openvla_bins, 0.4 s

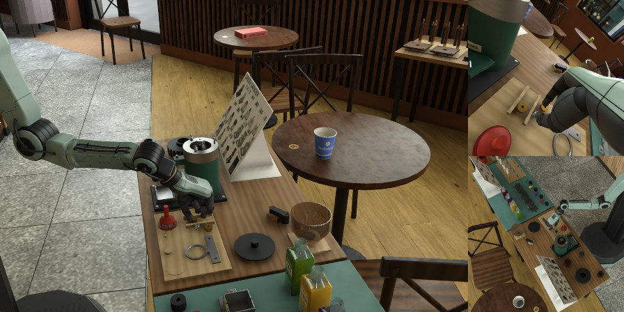R -111 176 1367, 1 87 49, 96 -15 25, 9, tips 19 36 149, 21 76 150, 8 52 90, -13 49 79. Base. Camera 1680, -1 -87 -49

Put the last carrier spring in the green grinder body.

128 148 139 127 128 127 18 128 128 128 128 128 128 128 128 128 128 128 128 128 128 128
